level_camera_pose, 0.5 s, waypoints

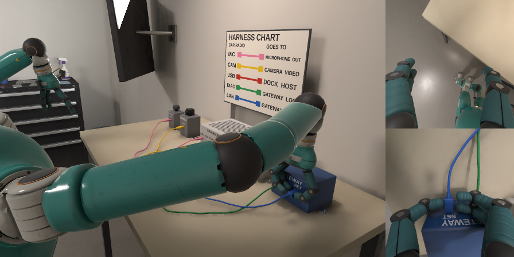R 254 391 630, -6 100 1, -53 -4 85, 21, tips 0 -20 129, 12 19 130, -12 18 130. L -520 267 1054, 12 97 23, 89 0 -46, 126, tips 0 75 145, 12 -74 147, -12 -74 147. Base. Camera 432, 0 31 95, 100 0 0
R564598408494600501447496585021t500500500i500500500m500500500 L370567513512597523589500454126t500500500i500500500m500500500 B500500500

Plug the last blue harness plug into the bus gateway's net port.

R562592407494600501447496585020t500501500i500499500m500499501
